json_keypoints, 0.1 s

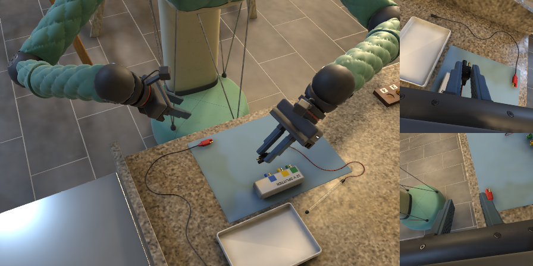R 636 -296 925, -3 73 -68, 100 5 0, 44. L 855 -168 943, 15 -74 -66, -98 -20 1, 16. Camera 1263 -487 1637, -58 22 -78, 35 94 1
{"right": {"points": [639.5, -384.0, 1006.1, 603.7, -297.3, 924.8, 667.5, -294.4, 924.8]}, "left": {"points": [836.8, -79.0, 1021.3, 837.1, -171.4, 942.7, 872.2, -164.1, 942.5]}}

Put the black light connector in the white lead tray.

{"right": {"points": [635.6, -386.5, 1009.4, 599.4, -299.7, 928.3, 663.1, -296.7, 928.2]}, "left": {"points": [884.8, -86.7, 1011.2, 898.1, -177.5, 933.2, 917.4, -172.4, 933.2]}}
